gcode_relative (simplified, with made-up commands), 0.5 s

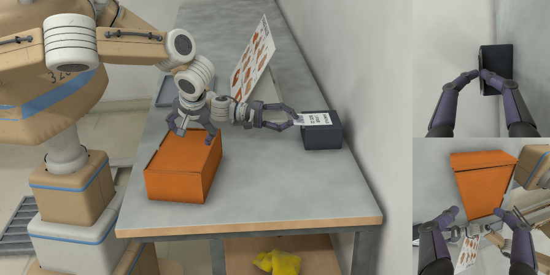R 425 -56 183, -28 43 -86, -95 0 31, 65, tips 0 -51 146, 0 31 147. L 660 247 77, 99 -11 -7, -7 1 -100, 0, tips 0 5 146, 0 -11 147. Base. Camera 761 -977 726, -26 83 -49, 96 25 -8

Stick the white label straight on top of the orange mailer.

T1 G91 G1 X0.0 Y0.0 Z0.0 A0.0 B0.0 C0.0 S56.8
T1 M100 (index) 0.0 -7.1 0.0
T2 G91 G1 X1.3 Y0.5 Z-0.2
T2 M100 (thumb) 0.0 -12.5 -6.6
T2 M100 (index) 0.0 15.4 -7.8
